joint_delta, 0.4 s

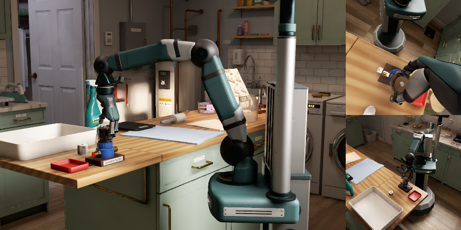R joints 10 14 89 77 -139, 532 -117 126, 37 -47 -80, -51 62 -60, 67, tips 15 6 125, 21 87 125, 4 88 125. Torso joints 479. Base. Camera 187 1521 425, 6 -99 -15, -100 -6 0

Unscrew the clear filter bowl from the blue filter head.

R515478530489215486t500504500i500498500m500499500 B500500500
